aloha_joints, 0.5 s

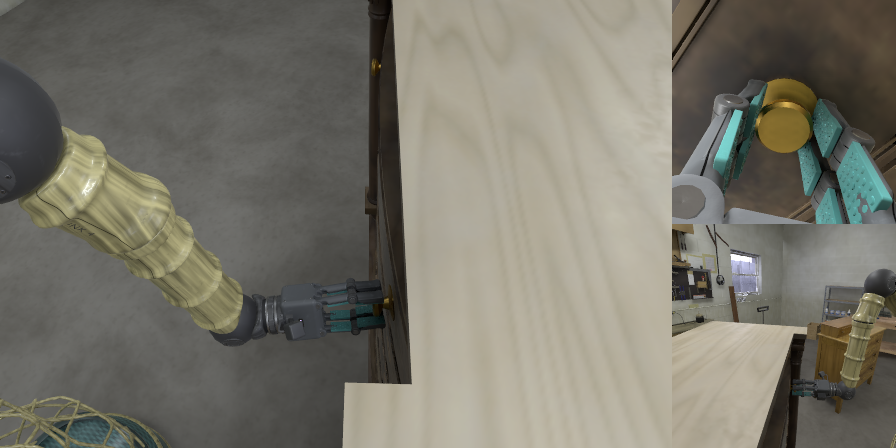R joints 135 33 -25 120 -161 -85 60, 597 -761 84, 50 -86 1, -37 -22 -90, 38. Torso joints 762. Camera 288 -892 772, 51 30 -81, 43 -90 -6
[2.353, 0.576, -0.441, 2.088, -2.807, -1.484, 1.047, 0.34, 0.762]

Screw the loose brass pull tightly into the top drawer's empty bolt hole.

[2.357, 0.582, -0.437, 2.092, -2.810, -1.493, 1.062, 0.54, 0.762]
